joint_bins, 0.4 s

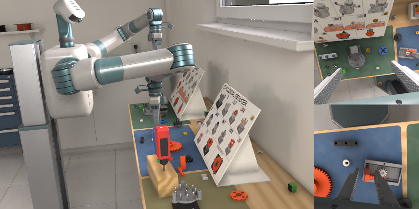R joints 98 11 -111 121 87 -69 -57, 428 20 41, 0 0 -100, 24 97 0, 40. L joints 111 59 -83 117 112 -106 63, 485 321 311, 0 -1 -100, 1 -100 1, 128. Torso joints 635. Base. Camera 266 -1530 606, 10 96 -28, 99 -13 -6

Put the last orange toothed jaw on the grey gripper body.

140 130 135 130 144 125 127 79 128 128 128 128 128 128 128 255 128 128 128 128
